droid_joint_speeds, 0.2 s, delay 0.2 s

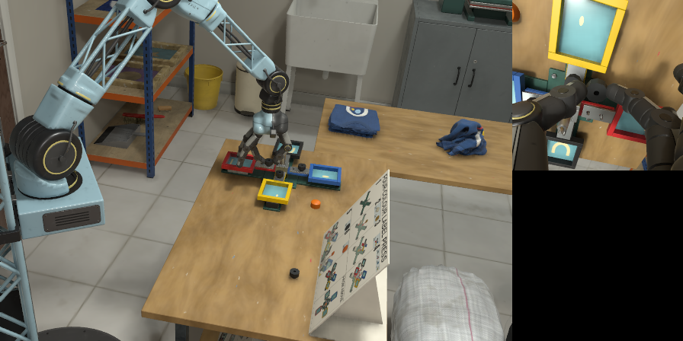R joints -23 39 -17 98 14 43 -158, 749 120 128, 3 -2 -100, -93 38 -4, 21, tips 0 -25 176, 30 95 176, 0 20 178, -30 95 176. Torso joints 543. Base. Camera -28 -1409 1117, 37 77 -52, 92 -39 7

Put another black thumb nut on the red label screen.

[0.03, 0.18, 0.29, -0.24, -0.25, 0.00, 0.16, 0.96, 0.000, 0.000, 0.000, 0.000, 0.000, 0.000, 0.000, 0.000, 0.000, 0.000, 0.000, 0.000, 0.004, 0.000, 0.000, 0.00]
